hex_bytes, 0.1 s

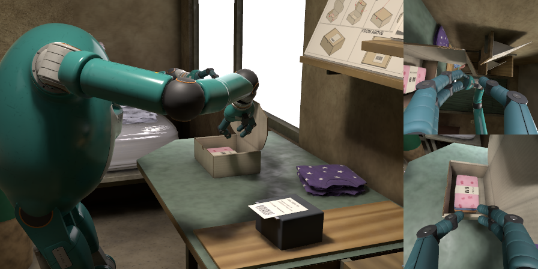R 100 426 1517, -6 77 64, 93 -19 32, 24, tips 0 -21 146, 12 20 147, -12 21 146. L 53 331 1743, 66 1 -75, 3 -100 1, 28, tips 0 23 145, 12 -22 146, -12 -22 146. Base. Camera 571, 0 27 96, 100 0 0

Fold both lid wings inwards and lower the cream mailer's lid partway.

7BD8077A67F87C4839CD780080080080081180280080080083C8027D280D7938FAC5F800800800800800800800800800800800800
